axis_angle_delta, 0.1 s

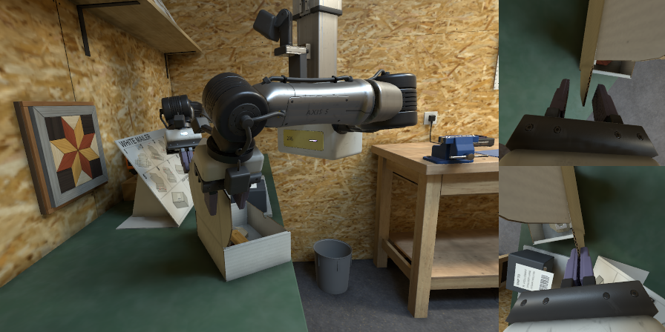R 588 56 185, 9 43 -90, 98 -20 0, 2. L 649 348 185, -9 -43 -90, -98 21 0, 40. Base. Camera 866 733 343, -56 -80 -22, -81 59 -6

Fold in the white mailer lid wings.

right position: 0.0 0.0 0.0; rotation: -0.32 -0.94 0.14 0.1; gripper: 0.0
left position: -0.1 0.0 0.0; rotation: 0.21 -0.98 0.06 0.3
base: 0.0 0.0 0.0
